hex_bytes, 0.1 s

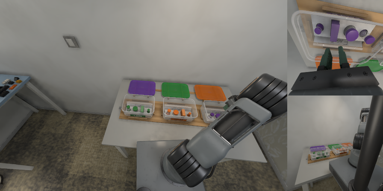R 565 616 369, -2 99 11, -97 0 -23, 21. Base. Head -2 52. Camera 724, 0 79 61, 100 0 0

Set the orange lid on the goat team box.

7A17EB8057F180F720C66800800800800800
